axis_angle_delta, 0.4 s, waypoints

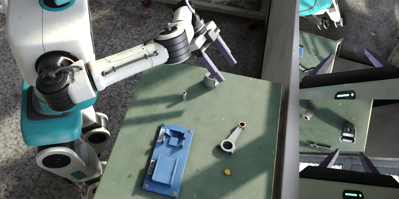R 586 -40 87, 53 -49 -69, 68 74 0, 84. L 358 257 274, 0 0 -100, 0 100 0, 128. Base. Camera 174 -863 1082, 10 59 -80, 99 -17 0

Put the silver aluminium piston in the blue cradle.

right position: -5.5 3.4 -0.6; rotation: 0.69 0.72 -0.07 11.4
left position: 0.0 0.0 0.0
base: 0.0 0.0 0.0
